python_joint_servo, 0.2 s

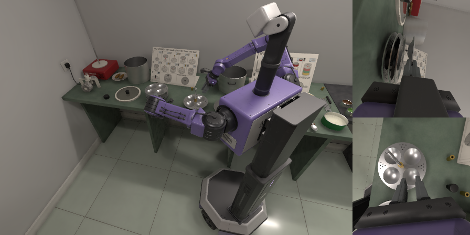R joints 127 34 40 109 106 35 -16, 529 -99 110, 26 37 -89, 86 -50 5, 24. L joints 96 31 36 81 -54 61 51, 726 210 83, 97 -22 -2, 2 -1 100, 3. Torso joints 696. Base. Camera -289 617 871, 63 -36 -69, -54 -84 -6
right.servo_j([2.219, 0.597, 0.694, 1.901, 1.844, 0.618, -0.283])
right.gripper.move(0.024)
left.servo_j([1.669, 0.538, 0.634, 1.410, -0.943, 1.068, 0.895])
left.gripper.move(0.003)
torso.move(0.696)
base.move(0.000, 0.000, 0.000)

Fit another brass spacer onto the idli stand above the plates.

right.servo_j([2.215, 0.538, 0.597, 1.853, 1.747, 0.483, 0.022])
left.servo_j([1.681, 0.544, 0.634, 1.420, -0.942, 1.066, 0.894])
left.gripper.move(0.000)
